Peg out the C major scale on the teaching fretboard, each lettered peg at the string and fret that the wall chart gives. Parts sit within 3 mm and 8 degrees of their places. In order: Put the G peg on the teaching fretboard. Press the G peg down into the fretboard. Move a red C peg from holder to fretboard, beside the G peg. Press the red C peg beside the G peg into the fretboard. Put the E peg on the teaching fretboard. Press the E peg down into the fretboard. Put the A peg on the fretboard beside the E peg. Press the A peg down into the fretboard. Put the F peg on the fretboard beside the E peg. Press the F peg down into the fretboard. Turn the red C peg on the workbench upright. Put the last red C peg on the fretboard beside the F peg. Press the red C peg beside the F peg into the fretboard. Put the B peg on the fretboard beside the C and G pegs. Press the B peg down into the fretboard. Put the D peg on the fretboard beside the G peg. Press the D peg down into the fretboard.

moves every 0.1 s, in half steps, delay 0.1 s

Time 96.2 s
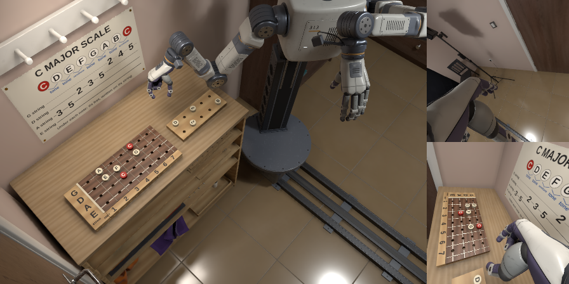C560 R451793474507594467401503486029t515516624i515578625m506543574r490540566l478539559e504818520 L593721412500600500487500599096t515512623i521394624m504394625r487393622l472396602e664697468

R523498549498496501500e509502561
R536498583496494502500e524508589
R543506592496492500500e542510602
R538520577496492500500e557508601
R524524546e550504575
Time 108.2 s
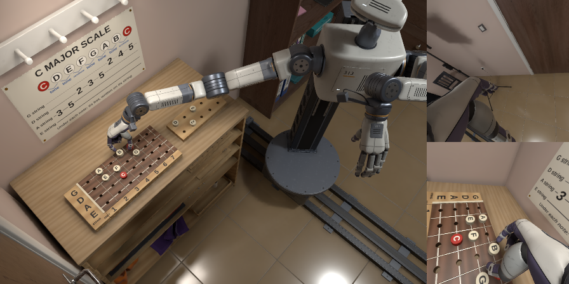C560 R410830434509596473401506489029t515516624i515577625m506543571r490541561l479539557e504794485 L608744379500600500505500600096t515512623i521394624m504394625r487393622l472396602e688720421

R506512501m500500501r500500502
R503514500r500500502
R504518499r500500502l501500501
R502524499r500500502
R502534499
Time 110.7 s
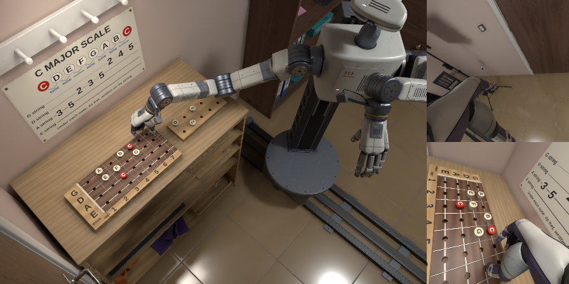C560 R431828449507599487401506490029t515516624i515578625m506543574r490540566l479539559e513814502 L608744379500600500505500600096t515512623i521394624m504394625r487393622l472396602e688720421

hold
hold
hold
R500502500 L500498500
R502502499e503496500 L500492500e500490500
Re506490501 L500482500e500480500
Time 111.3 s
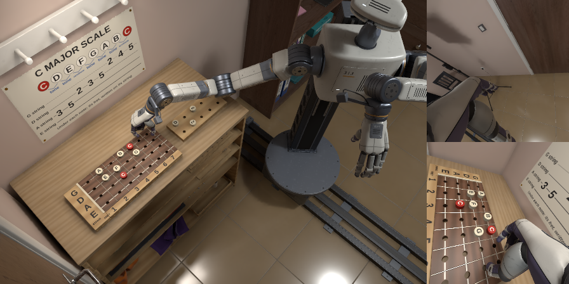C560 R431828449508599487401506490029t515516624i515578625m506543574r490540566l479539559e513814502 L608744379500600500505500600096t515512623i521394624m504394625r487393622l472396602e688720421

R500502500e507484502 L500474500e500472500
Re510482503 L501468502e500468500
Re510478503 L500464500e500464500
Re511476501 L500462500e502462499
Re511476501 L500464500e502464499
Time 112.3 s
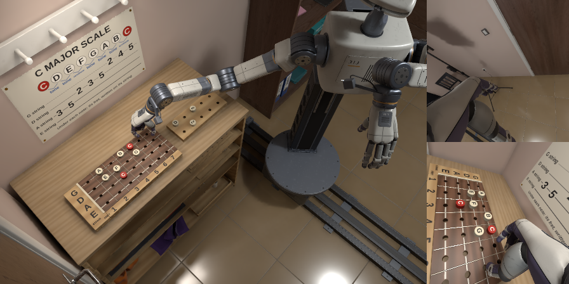C560 R431828449508599487401506490029t515516624i515578625m506543574r490540566l479539559e517805503 L608729379500600500505500600096t515512623i521394624m504394625r487393622l472396602e688705421

hold
hold
hold
R528500524504500502500
R558502546508500504500
R586506568511502507500
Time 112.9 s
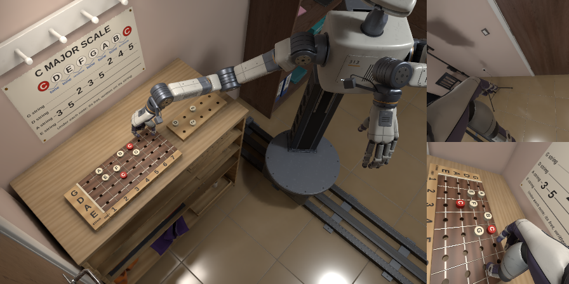C560 R433828451507599488401506490029t515516624i515578625m506543574r490540566l479539559e518806504 L608729379500600500505500600096t515512623i521394624m504394625r487393622l472396602e688705421

R596504578511502507500
R596510578512500506500
R587518569511500504500
R561530549508500501500
R536538530506500501500
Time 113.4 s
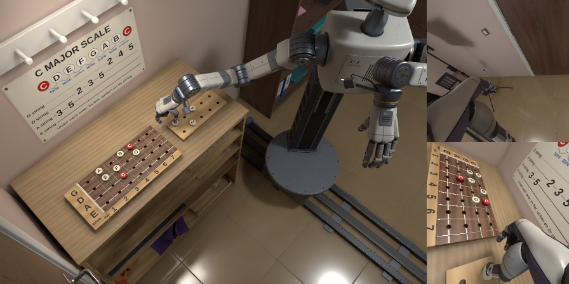C560 R455830469500600497400500491029t515516624i515578625m506543574r490540566l479539559e536819521 L608729379500600500505500600096t515512623i521394624m504394625r487393622l472396602e688705421

R517528512
hold
hold
hold
R500512500502500499500t500504500i500495500
R500524500
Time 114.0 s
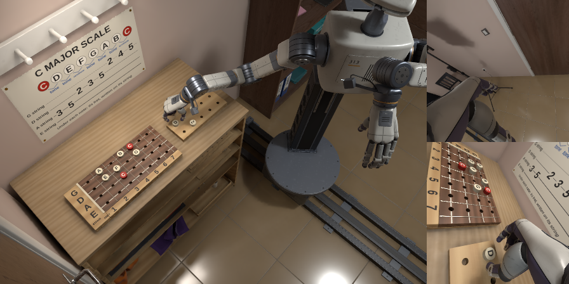C560 R460835473500600500400500491029t515516624i515578625m506543574r490540566l479539559e542821525 L608729379500600500505500600096t515512623i521394624m504394625r487393622l472396602e688705421

R500526500t500504500i500495500e508502507
R500522500t500504500i500496500
R500514500i500496500
R500508500t500503500i500496500
R500504500t500503500i500496500
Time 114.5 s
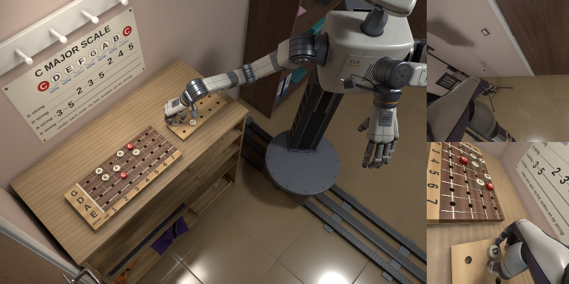C560 R460841473501600500400501491020t515522624i515571625m506543574r490540566l479539559e544822526 L608729379500600500505500600096t515512623i521394624m504394625r487393622l472396602e688705421

Rt500503500i500496500
Rt500503500i500495500
R500494500t500504500i500495500
R500476500i500495500
R498454497i500497499
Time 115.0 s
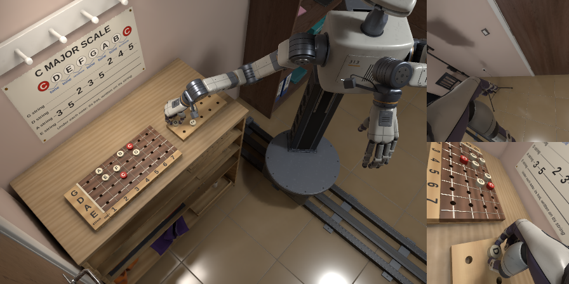C560 R460841473500600500400501491014t515525624i515566626m506543574r490540566l479539559e544822526 L608729379500600500505500600096t515512623i521394624m504394625r487393622l472396602e688705421

R485438481t500507498i501493497m500500498r500500498l500500498
R471432459t501511497i502489496m500500497r500500497
R450450430m500500497r500500497l501500497
R435476406t500511498m500500497r500500497
R427494392m500500497r500500497l501501498
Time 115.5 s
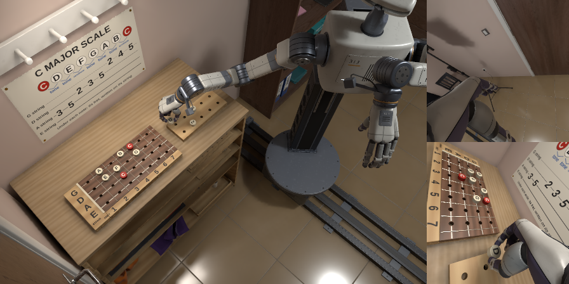C560 R455827465500600500400500491012t516526624i516564625m506543571r490540563l479539557e532817518 L608729379500600500505500600096t515512623i521394624m504394625r487393622l472396602e688705421

R424498389m500500497r500500497l500500498e430448420
R427500392
R432504399t501511497m500500497r500501497l500500498
R439514411
R452526428m500500497r500501498l500501498
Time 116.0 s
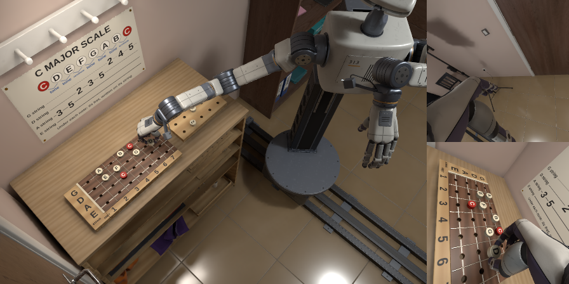C560 R436827438501600501400501491012t515526624i516564625m506544567r490540559l479540554e515803497 L608729379500600500505500600096t515512623i521394624m504394625r487393622l472396602e688705421

R471534456
R488536481m500501498r500501498l500501498
R499528496498498501500
hold
Ri501490498m500501499r499502499l500501500
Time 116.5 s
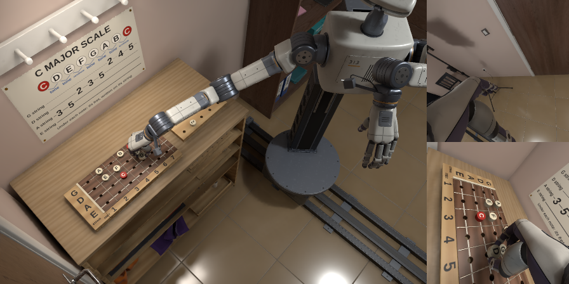C560 R429834428501600501400501491013t515527624i516564625m506544563r490542556l478541551e513799487 L608729379500600500505500600096t515512623i521394624m504394625r487393622l472396602e688705421

hold
hold
hold
R500502500t502512497i502487496
R500506500i502486496
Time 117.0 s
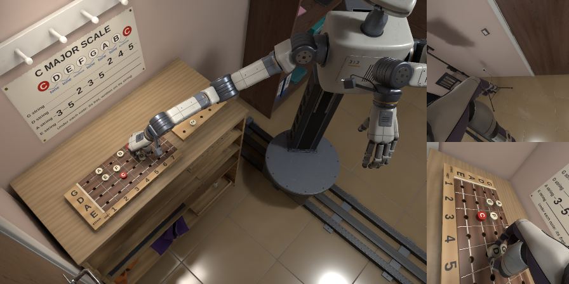C560 R429834428500600500400500490013t515527624i515565625m506545562r489543555l478542551e513799487 L608729379500600500505500600096t515512623i521394624m504394625r487393622l472396602e688705421

R500510500t502514497i502485496
R500510500
R500512500
R500514500t501514496
R500514500
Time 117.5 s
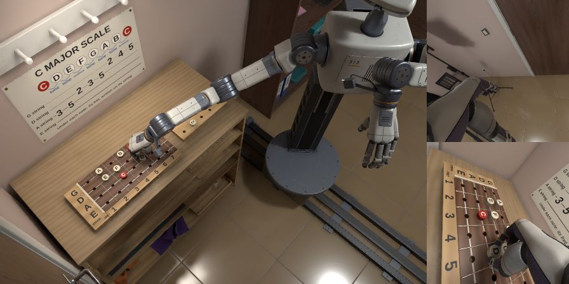C560 R429836428500600500400500490013t516527624i516564626m506545562r489543555l478542551e513800487 L608729379500600500505500600096t515512623i521394624m504394625r487393622l472396602e688705421

hold
hold
Rt500511498i501489497
R500504500t500504499i500496499
R500502500t500499500i500501500
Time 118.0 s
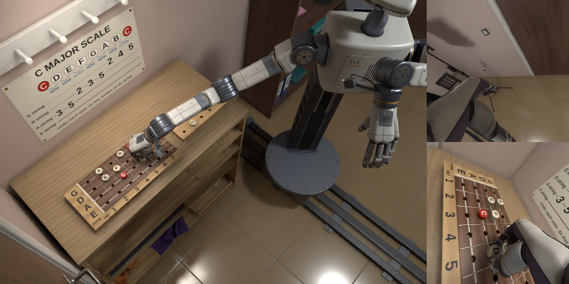C560 R429837428500600500400500490013t516527624i515564626m506545562r489543555l478542551e514800486 L608729379500600500505500600096t515512623i521394624m504394625r487393622l472396602e688705421

R500498500t500497500i500503500
R500478500t500495500i500505500
R503456500t500489500i501513500m500499505r500498504l501498503
R514458502501500494500t499493500i500510500m500498507l500499503
R527478502501500489500m500498507r500498507l500499504
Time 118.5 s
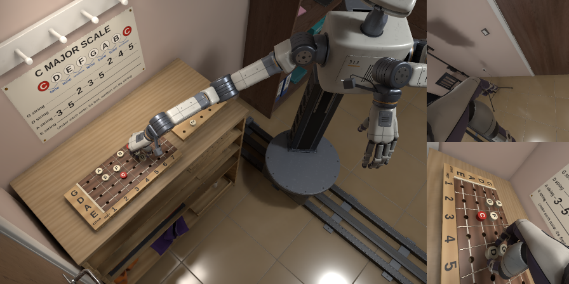C560 R429833428500600500400500490023t516520624i515572626m506545564r490543556l478541552e513799487 L608729379500600500505500600096t515512623i521394624m504394625r487393622l472396602e688705421

R531496504500500487500m500500506r500500504
R528506504500500487500m500500505r500500502
R517512502501500492500r500500502l501500502
R507512499
R503514500r500500502
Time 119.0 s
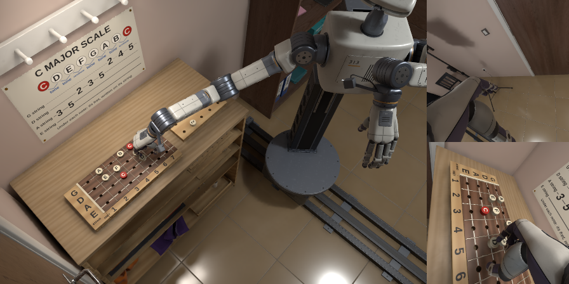C560 R436831429509600501401510491029t515516624i515578626m506543574r490541563l478540556e513800488 L608729379500600500505500600096t515512623i521394624m504394625r487393622l472396602e688705421

R501516502r500500502l500500501
R501522502
R502532503r500499501
R502536503i500499500l501499501
R502536503
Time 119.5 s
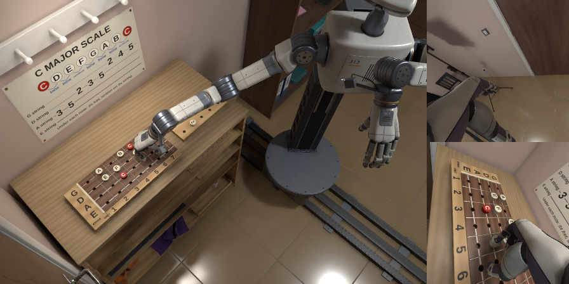C560 R436834429508600500401508490029t515516624i515579625m506543574r490541566l478540558e514801488 L608729379500600500505500600096t515512623i521394624m504394625r487393622l472396602e688705421

R501530502
Rl500499501
hold
hold
R502498503
R504468505
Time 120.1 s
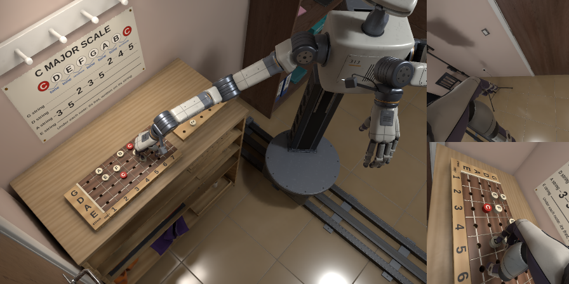C560 R436836429507600500401507490028t515516624i515576625m506543574r490540566l478539560e515802488 L609729379500600500505500600096t515512623i521394624m504394625r487393622l472396602e688705421

R503434513
R506414528
R515414549
R521428562
R518444562e499498541
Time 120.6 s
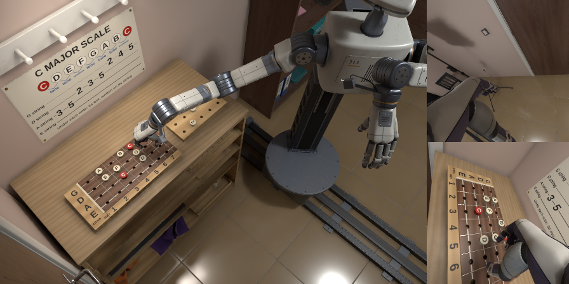C560 R438820435509600501401509490029t515516624i515577625m506543574r490540566l478539560e512799492 L608729379500600500505500600096t515512623i521394624m504394625r487393622l472396602e688705421

R515456552
R509474531
hold
R501500502
hold
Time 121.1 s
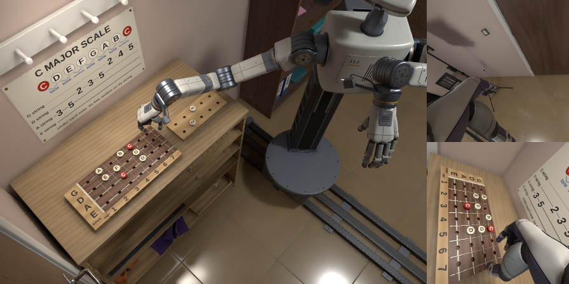C560 R441811445510600501401510490029t515516624i515577625m506543574r490540566l478539560e513799499 L608729379500600500505500600096t515512623i521394624m504394625r487393622l472396602e688705421

hold
hold
hold
hold
hold
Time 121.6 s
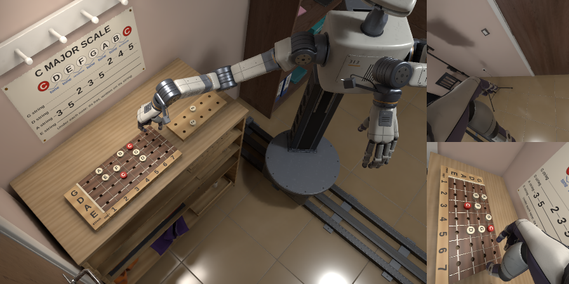C560 R441811445510600501401510490029t515516624i515577625m506543574r490540566l478539560e513799499 L608729379500600500505500600096t515512623i521394624m504394625r487393622l472396602e688705421

hold
hold
hold
hold
hold
